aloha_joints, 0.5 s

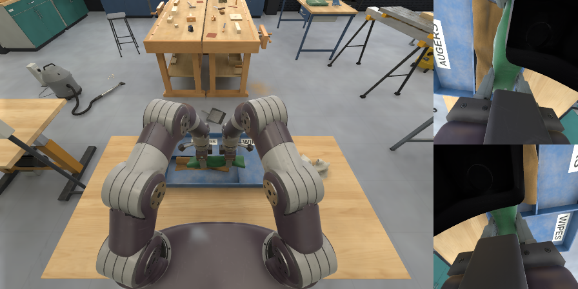R joints -18 44 13 92 0 29 -73, 474 -58 956, 1 0 -100, 100 1 1, 42. L joints -17 39 24 85 0 32 -73, 473 65 957, -1 0 -100, -100 -1 1, 46. Torso joints 806. Base. Head 0 52. Camera 19 0 1675, 61 0 -79, 0 -100 0
[-0.290, 0.682, 0.425, 1.475, 0.006, 0.565, -1.278, 0.49, -0.309, 0.776, 0.234, 1.608, -0.005, 0.513, -1.270, 0.45, 0.806, 0.000, 0.000, 0.000, 0.000, 0.909]

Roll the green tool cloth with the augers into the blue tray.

[-0.291, 0.679, 0.426, 1.478, 0.007, 0.563, -1.278, 0.39, -0.310, 0.774, 0.234, 1.609, -0.002, 0.513, -1.270, 0.35, 0.806, 0.014, 0.015, 0.000, 0.000, 0.909]
